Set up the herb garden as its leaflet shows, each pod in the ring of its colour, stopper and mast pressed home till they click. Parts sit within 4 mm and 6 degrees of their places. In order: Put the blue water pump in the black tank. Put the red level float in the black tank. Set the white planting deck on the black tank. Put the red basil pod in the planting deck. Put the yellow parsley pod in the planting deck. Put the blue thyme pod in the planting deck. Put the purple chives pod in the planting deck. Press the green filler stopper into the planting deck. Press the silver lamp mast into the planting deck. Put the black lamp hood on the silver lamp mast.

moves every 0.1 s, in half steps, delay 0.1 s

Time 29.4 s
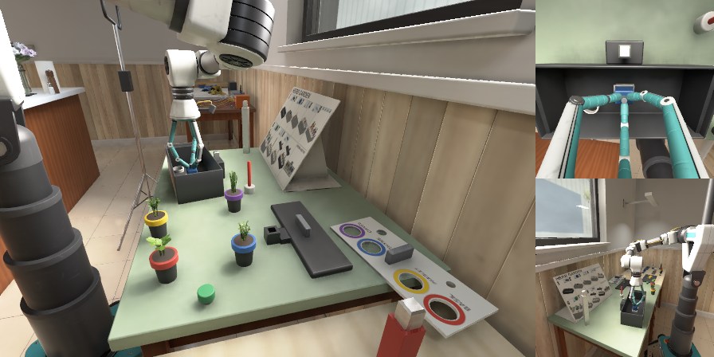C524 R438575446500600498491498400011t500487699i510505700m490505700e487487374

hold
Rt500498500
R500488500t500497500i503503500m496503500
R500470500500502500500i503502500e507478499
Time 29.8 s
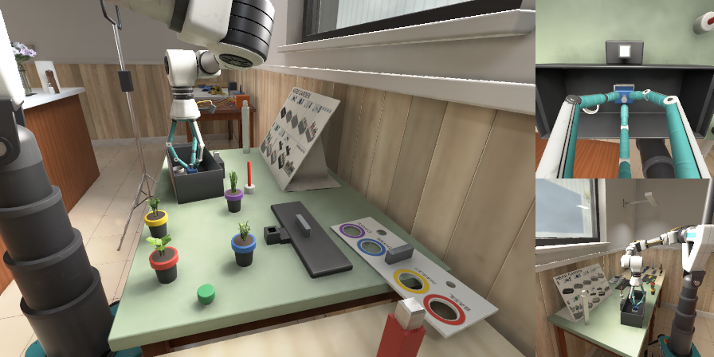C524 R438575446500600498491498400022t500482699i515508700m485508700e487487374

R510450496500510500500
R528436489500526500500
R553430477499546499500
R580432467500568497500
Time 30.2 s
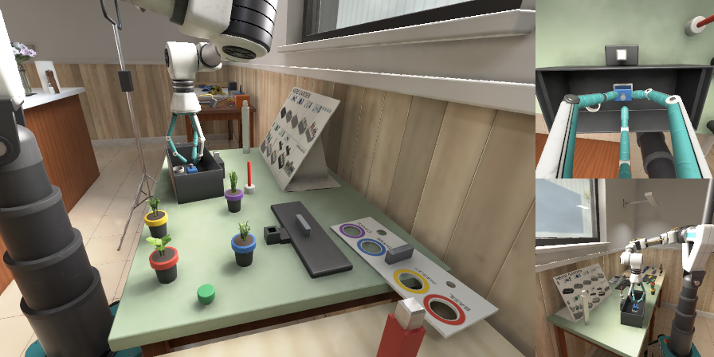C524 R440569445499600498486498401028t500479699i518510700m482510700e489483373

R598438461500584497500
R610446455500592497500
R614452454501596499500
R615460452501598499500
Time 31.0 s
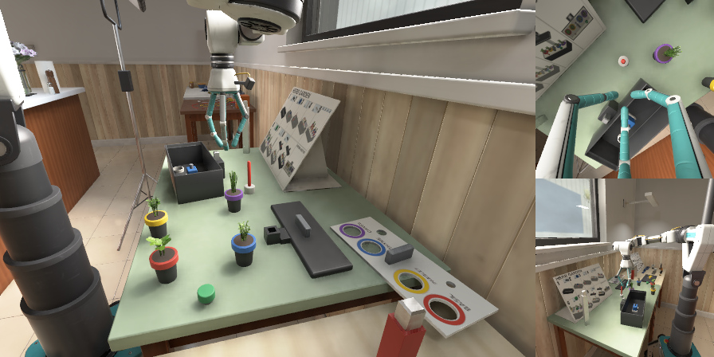C524 R472554432500600500412500452028t500479699i518510700m482510700e498475347

R564506474500556497500
R543514481501538499500
R523514489501524499500
R511510495
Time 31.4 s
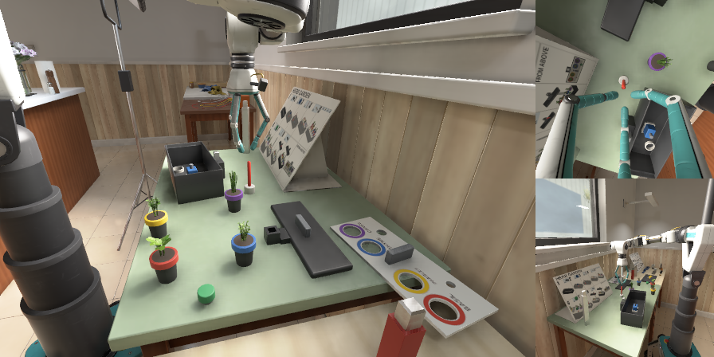C524 R484554427500600500401500485028t500479699i518510700m482510700e498476340

hold
hold
hold
hold
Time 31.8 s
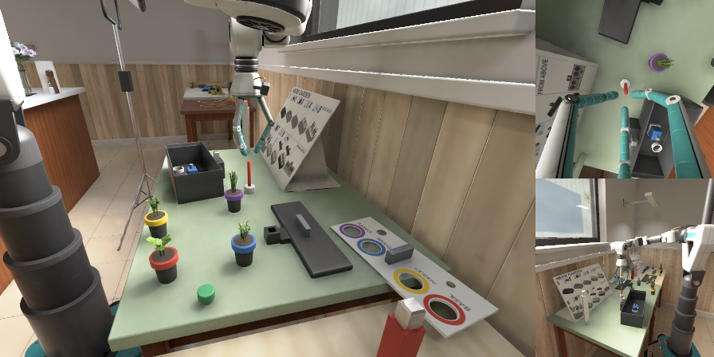C524 R486556426500600500400500491028t500479699i518510700m482510700e498476339

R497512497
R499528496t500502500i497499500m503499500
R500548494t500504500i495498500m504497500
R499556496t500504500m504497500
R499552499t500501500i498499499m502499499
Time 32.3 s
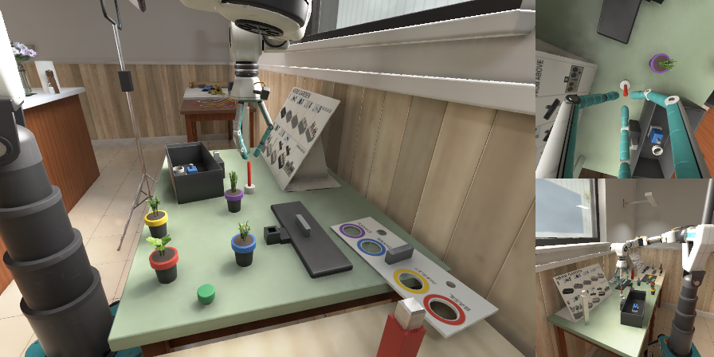C524 R486560426500600500400500491023t500482699i515509700m485509700e498478338

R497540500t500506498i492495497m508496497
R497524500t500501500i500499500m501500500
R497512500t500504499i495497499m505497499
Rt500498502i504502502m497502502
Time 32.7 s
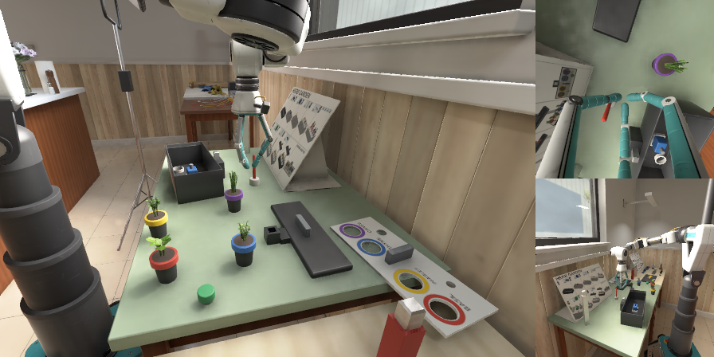C524 R487567426500600500400500491010t500487698i509505698m491506698e497482338

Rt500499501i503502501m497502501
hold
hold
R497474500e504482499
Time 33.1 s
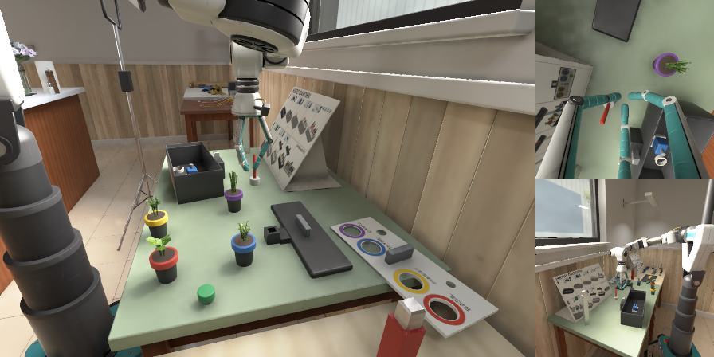C524 R487568426500600500400500490016t500485699i513507700m487507699e497482338

R497448503t500497500i502502500m497501500
R500428514t500494500i505503500m495503500
R501424530
R509438558
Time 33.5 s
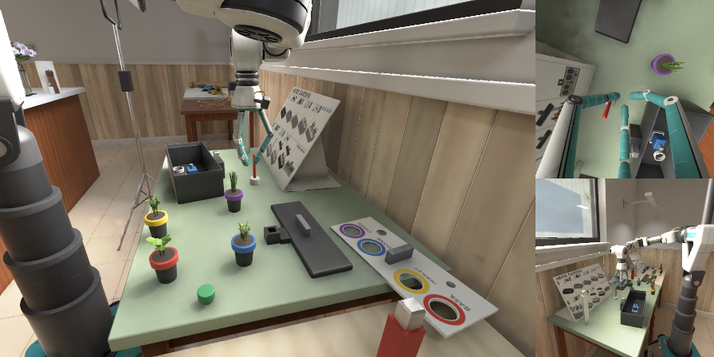C524 R487561426501600501400501490025t500481699i516510700m484510699e498477339

R511456581
R511484578
R507504560
R502510531
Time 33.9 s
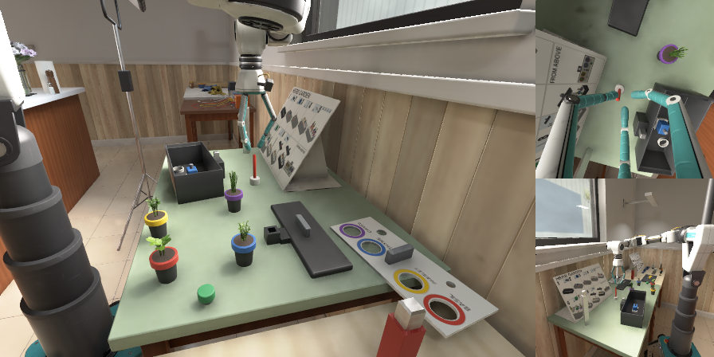C524 R489555437500600500400500490028t500480699i518510700m482510699e497476350

hold
R499502504
hold
hold
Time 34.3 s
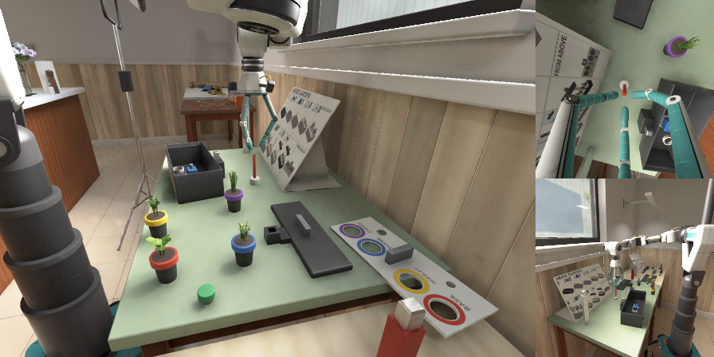C524 R489556440500600500400500491028t500480699i518510700m482510699e497476352

hold
R497514500
R497530500t500503500i497498500m502499500
R496548501t500505500i496497500m504497500
R497556503t500505500i496498500
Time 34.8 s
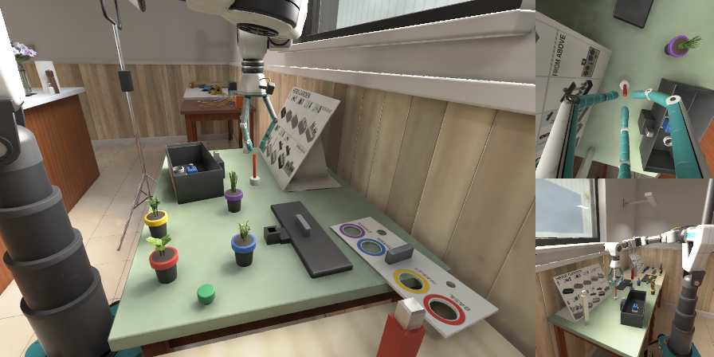C524 R489558440500600500400500490027t500480699i517510700m483510699e497477352

R497550503t500503499i496498499m503498499
R497540500t500509497i488493496m511494496
R497524500t500500501i500500501m501500500
Ri504502502
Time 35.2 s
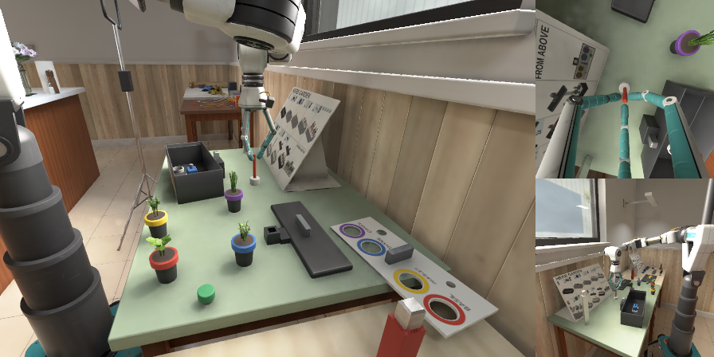C524 R489566440500600500400500490010t500488698i509505698m490506698e496481352

Rt500496501m495503502
Rt500499500i502501500m498501501
hold
R497498500
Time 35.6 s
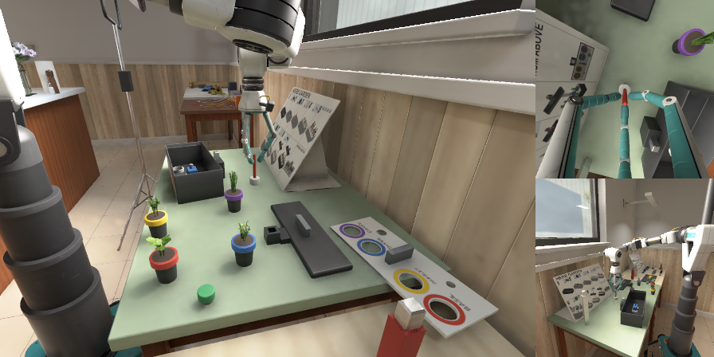C524 R489568440500600500400500490018t500485700i513507700m487508700e495482352

Rt500505500i495497500m504497500
R497500500
Rt500506500i495497500m505497500
Rt500501500i499499500m505498500
Rm505498500
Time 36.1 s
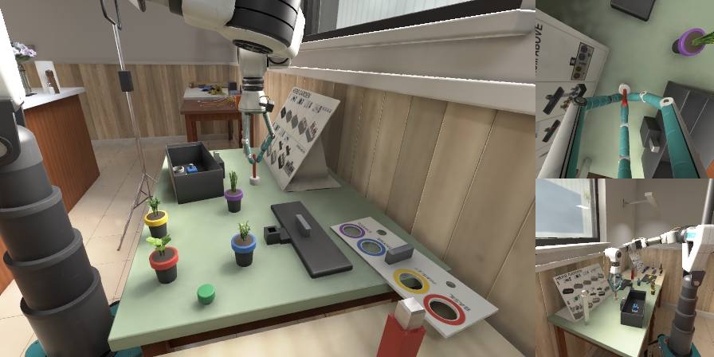C524 R489568440500600500400500490008t500490700i509506700m491505700e495482352

Rt500505498i494496497m504498498
Rt500511496i487493495m509495496
Rt500512496i485492494m511493495
R497494500m511493495
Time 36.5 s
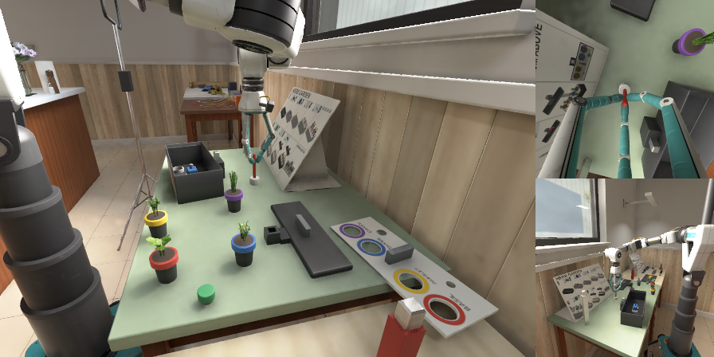C524 R489568440500600500400500491005t500491699i508505700m493504700e495482352

R496476501i487491495
R493450501m512493495
R480414505
R459386509
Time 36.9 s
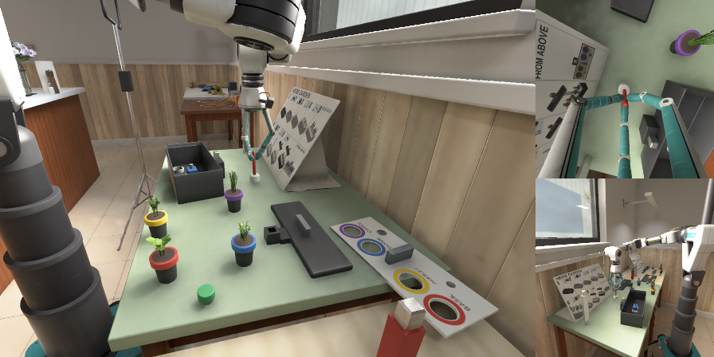C524 R489564440500600500400500491005t500491699i508506700m493504700e496481352

R426380519499500501500
R395390526
R368418533
R354442539
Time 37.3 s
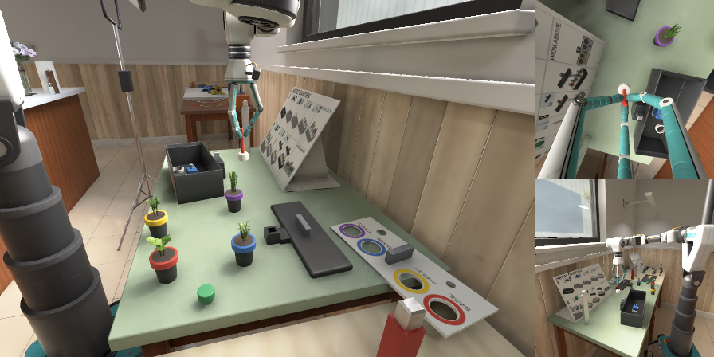C524 R478547443500600500400500491005t500491699i508506700m493504700e496474355

R344470543
R341488545499502501500i488490494e467500593
R339506547
R342520547
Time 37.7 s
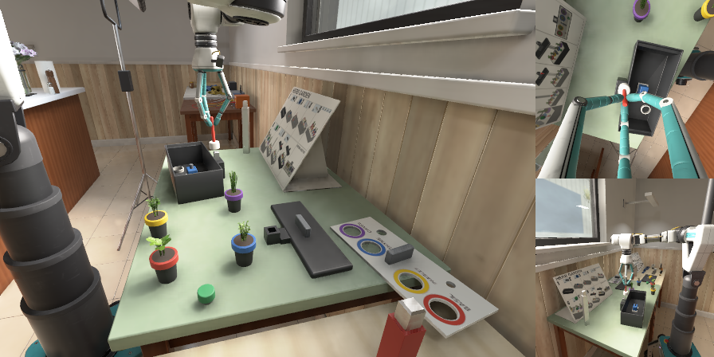C524 R454542450500600500400500491005t500491699i508505700m493504700e493472368

R348538547
R358554546501502501500
R382566539
R409572530
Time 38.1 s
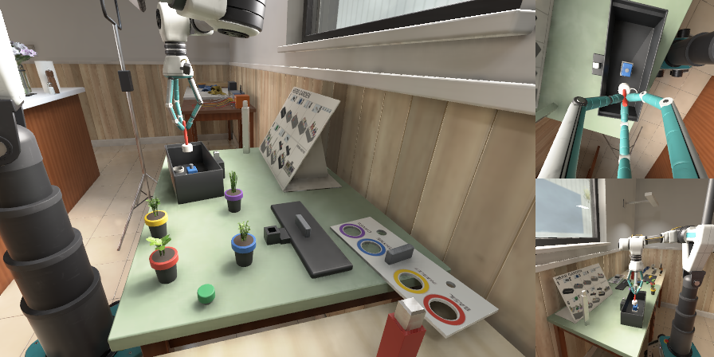C524 R431548458500600499400499492005t500491699i508505700m493504700e485475385

R443566519501500501500
R469554511
R487532504
hold
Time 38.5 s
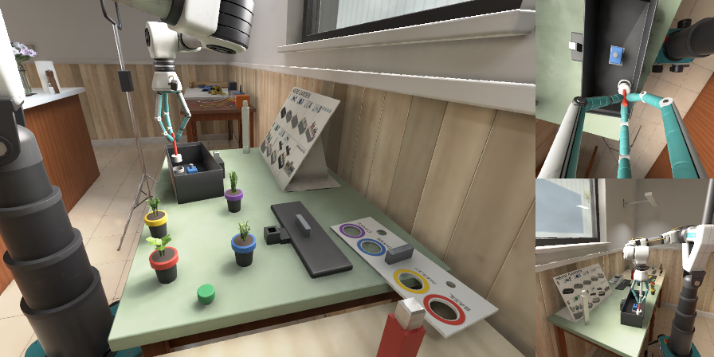C524 R422558461499600500400499492005t500491699i508505700m493504700e478482392

hold
hold
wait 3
R501498501500500503500
R504500501498500507500
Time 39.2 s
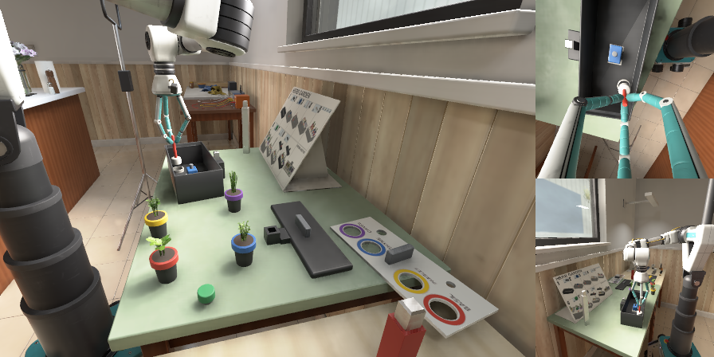C524 R421560461499600500400499492005t500491699i508505700m493504700e478483392

R508500503498500510500
R508502503498500510500
R507504502497500508500t500509497m513494494
R504506501498500507500
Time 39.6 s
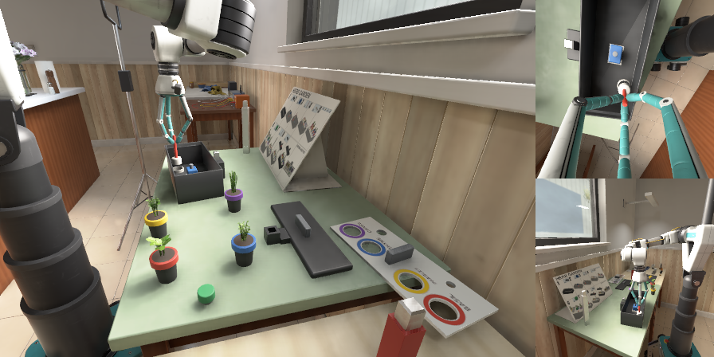C524 R423560461494600499400494492005t500491699i508505700m493504700e479484390

R507510502500500511500
R511514500503500517500
R514518500502500520500
R514518497501500518500
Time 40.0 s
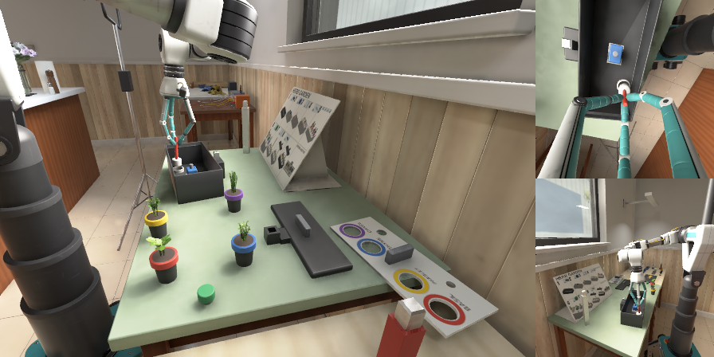C524 R424561461488599499401488492005t500491699i509505700m493504699e480486387

R507516499501500513500
R504512499
R504506499
R506504500
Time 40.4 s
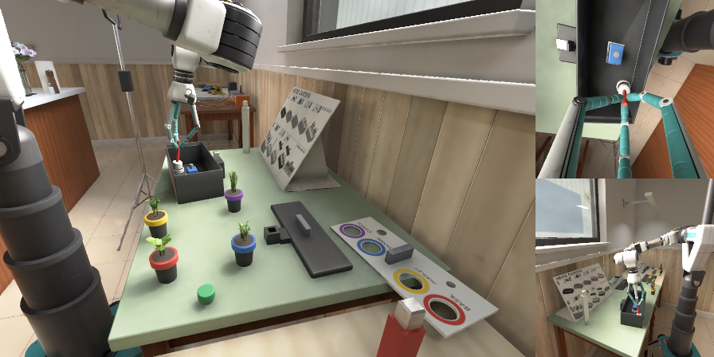C524 R425564461480598500402480492005t500491699i509505700m493504699e481490383

R499502501499500493500
R487504501499500484500
R476506504498500477500
R472508502498500474500i487490494m511494495
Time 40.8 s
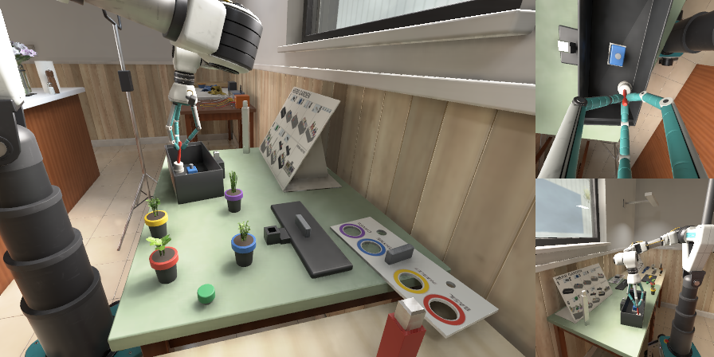C524 R426565461482598500402482492005t500491699i509505700m493504699e481490384

R473508504498500477500
R480506502499500482500
R486504503
hold
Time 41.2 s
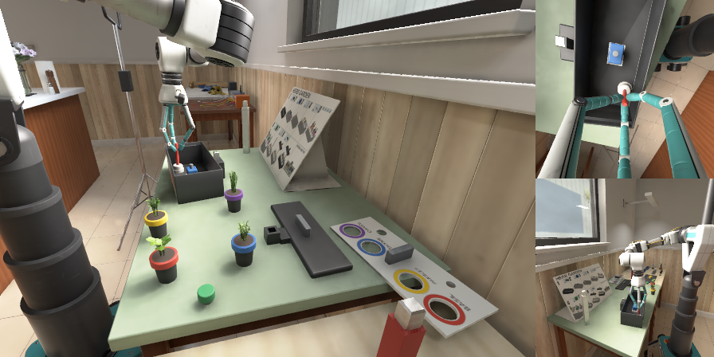C524 R423567461495600498400495492005t500491699i509505700m493504699e478487390

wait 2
R497498500t500507498i490493496m508495497
R497496500t500502499i497498499m503498499
Rt500499500i501500500m499500500
Rt500499500i501500500m499501500
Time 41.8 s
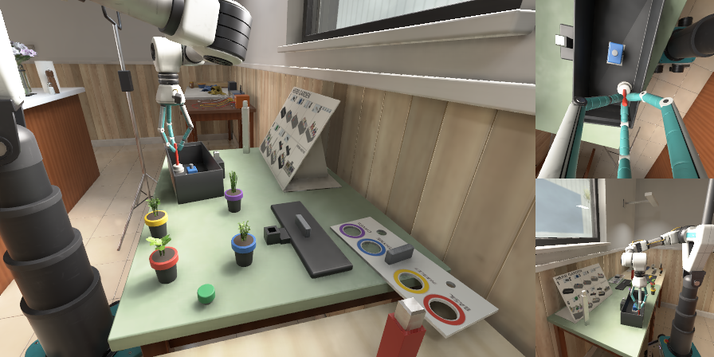C524 R422567462497600498400497492006t500490700i509505700m492504699e477487391

Rt500499500i501501500m499501500
Rt500498500i502501500m498501500
Rt500495500i505503500m495503500
Ri504502500
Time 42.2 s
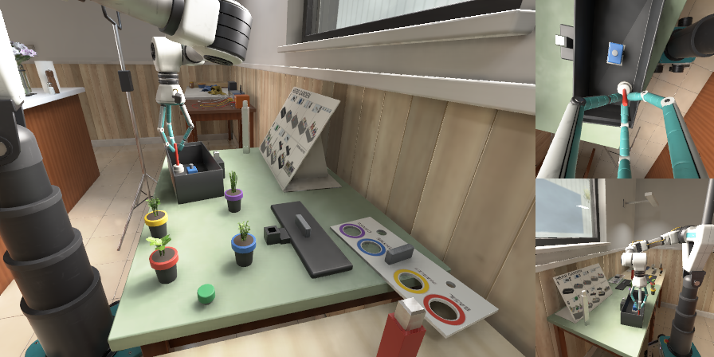C524 R422566462497600498400497492014t500487700i512507700m489506700e477487391

hold
Ri500500499
R497484500
R497462500
R503434497t500495500i504503500m496503500
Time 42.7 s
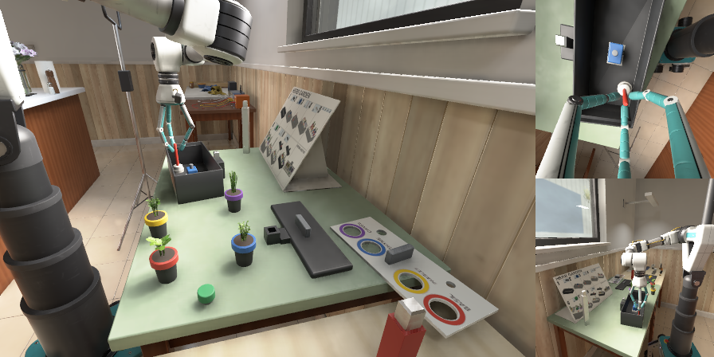C524 R422566461497600498400497492019t500484700i514508699m486508700e477487391

R512416489499502499500t500493500i506504500m494504500
R537414470499508499500t500494500
R570424446499514499500
R603444423499520499500
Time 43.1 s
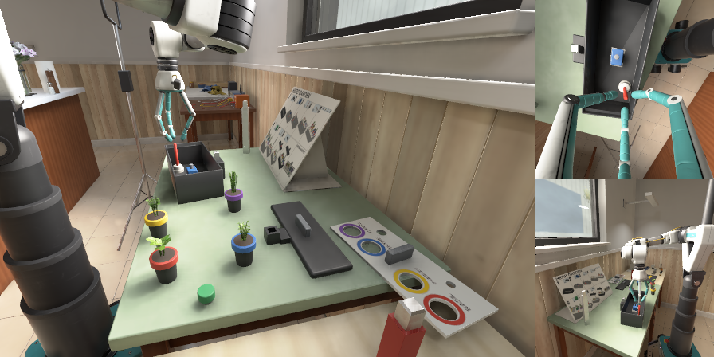C524 R424555460497600498400497493032t500477700i519511699m481511700e480481390

R623464406500524500500
R632484398499526499500
R635496395499528499500
R636506396499528499500
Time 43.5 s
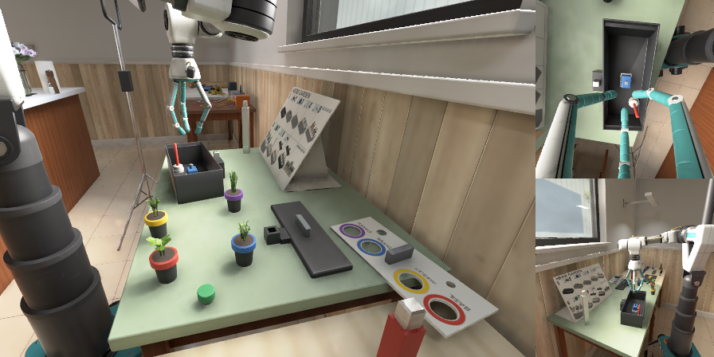C524 R445548445498600499400498507034t500477700i520512699m480512700e493476366

R636512396499528499500
R636518396499528499500
R633520396499530499500
R633522396499530499500e508488362
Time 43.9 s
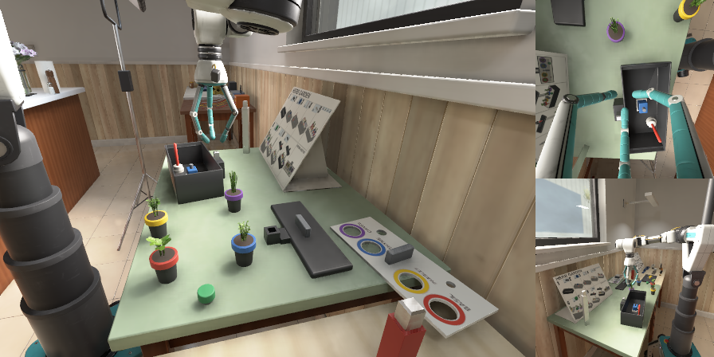C524 R467550428498600499403498522034t500477700i520512699m480512700e498476342

R635524398499530499500e499492367
R636524396497530497500e494490375
R636526396499530499500e488492384
R635528395500530497500e483494394
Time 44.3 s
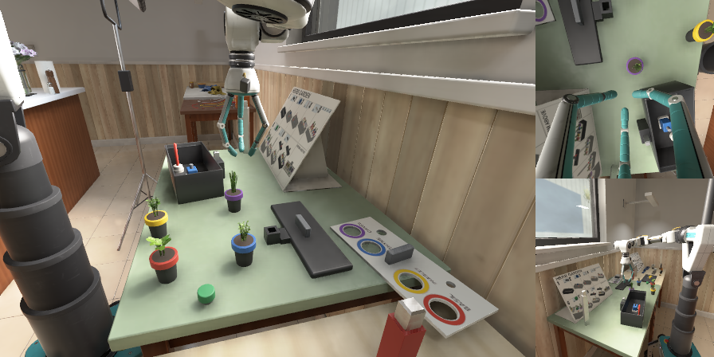C524 R486554414498600499407498536034t500477700i520512699m480512700e498475326

R633528396500530497500
R635528395500532497500
R636528396500532497500
R636528396500532497500
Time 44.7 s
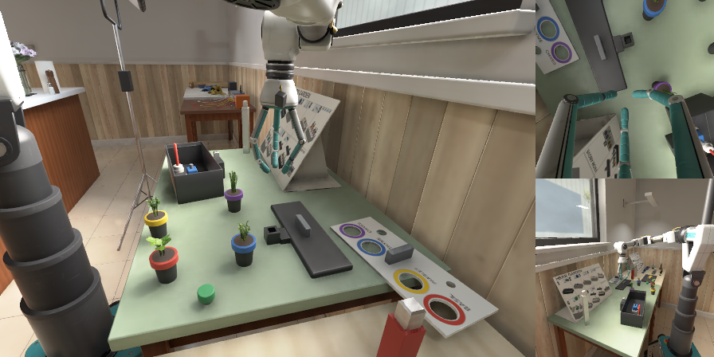C524 R507559397498600499414499551034t500477700i520512699m480512700e495474310

R633528396500532497500
R633528396499532499500
R633528396500532497500
R633528396500532497500
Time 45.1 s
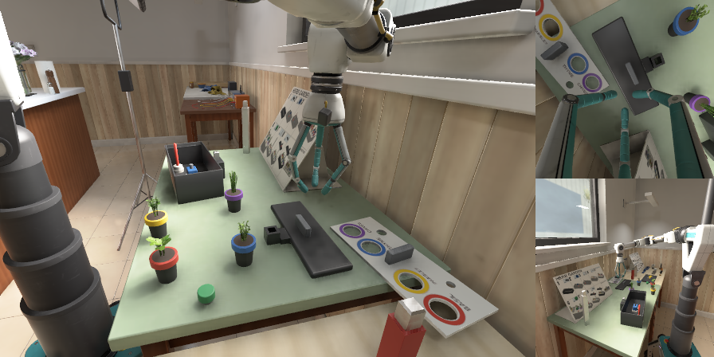C524 R532564379498600500426499567034t500477700i520512699m480512700e492475301

R633528396499532496500
R625526402499532496500
R609526414499528496500
R586522431500522497500
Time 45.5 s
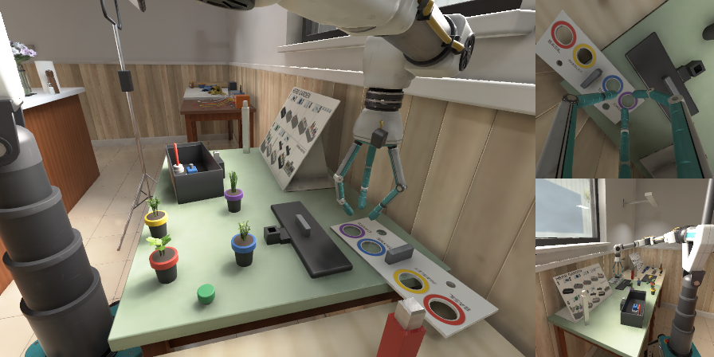C524 R551568364499600500437499578034t500477700i520512699m480512700e492476301

R562518452500516497500
R537514470500510497500
hold
hold
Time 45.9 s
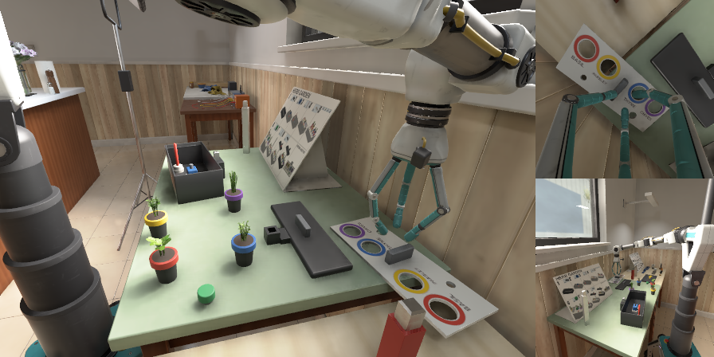C524 R564573354499600500446500584034t500477700i520512699m480512700e492478304

R499498499
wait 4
R496496501
R496494501
hold
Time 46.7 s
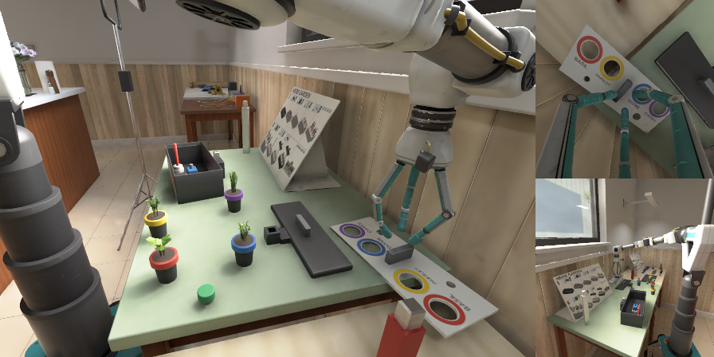C524 R564573354500600500446500584034t500477700i520512699m480512700e492479304

hold
hold
R494510500
R494522500
R493538498
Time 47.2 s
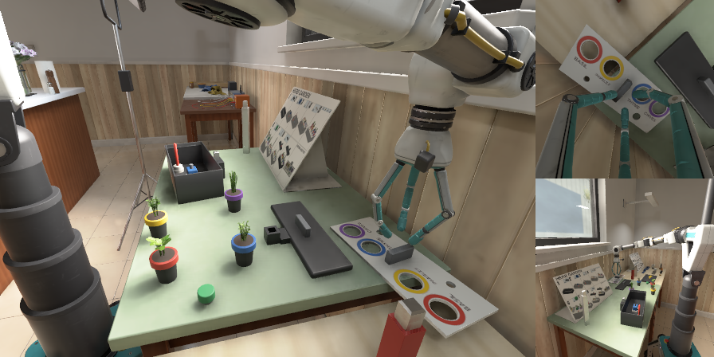C524 R564574354500600500446500584034t500477700i520512699m480512700e492479304

R496544499
R496542499e503514517
R496532501e503512517
R497518500
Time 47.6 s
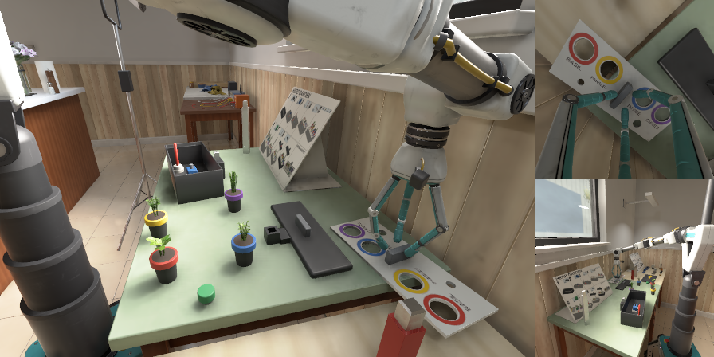C524 R564581354500600500446500584034t500477700i520512699m480512700e492481306

hold
hold
hold
hold
R497498500t500506500i496498500m504497500
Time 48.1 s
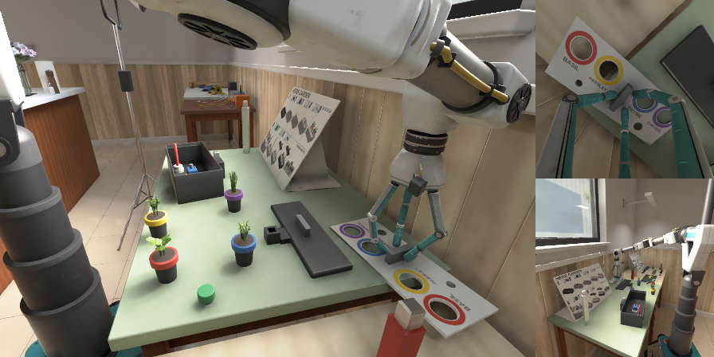C524 R564582354500600500446500584034t500477700i520512699m480512700e492482306

R497500500
Rt500501500i496498500m505497500
R496498501i496498500m505498500
Ri496497500m505498500
